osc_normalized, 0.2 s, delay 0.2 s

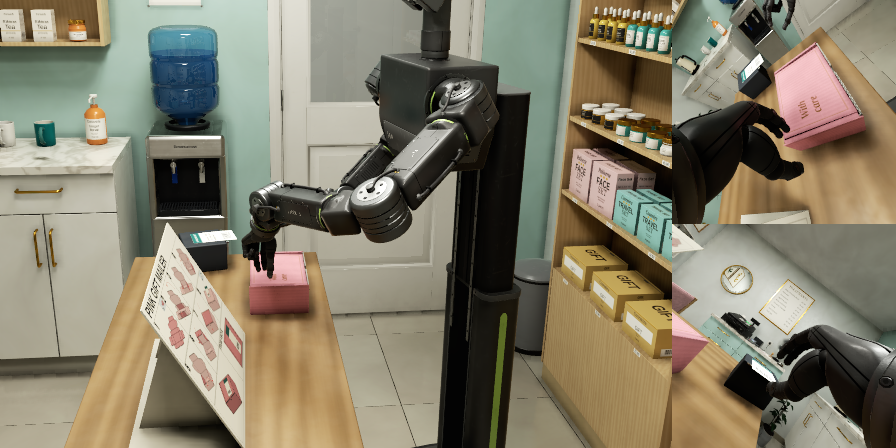R 334 -343 118, 79 4 -61, 61 0 79, 33, tips 12 17 105, 20 63 105, 5 62 105, -8 34 55, -18 33 50. L 446 11 121, 0 10 -100, -10 99 10, 44, tips 13 -11 105, 20 -68 105, 5 -68 105, -8 -34 55, -18 -33 50. Base. Camera 802 1561 768, -30 -90 -32, -95 31 1

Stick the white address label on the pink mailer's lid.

[0.145, -0.048, -0.093, 0.063, -0.077, 0.148, 0.19, 0.000, 0.000, 0.000, 0.000, 0.000, 0.000, 0.000, 0.000, 0.000, 0.000, 0.000, 0.000, 0.000, 0.000, 0.000, 0.000, 0.000, 0.000, 0.000, 0.000, 0.000, -0.10, 0.000, 0.000, 0.000, 0.000, 0.000, 0.000, 0.000, 0.000, 0.000, 0.000, 0.000, 0.000, 0.000, 0.000, 0.000, 0.000, 0.000, 0.000]
